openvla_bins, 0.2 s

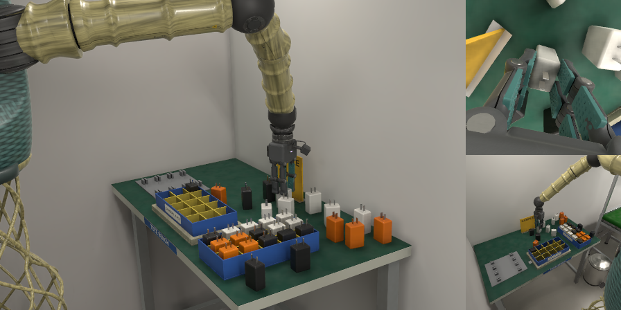R 156 98 1711, 4 96 29, -61 26 -75, 29. Base. Camera 674, -5 -95 -29

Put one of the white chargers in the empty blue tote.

126 112 123 129 129 128 40 128 128 128
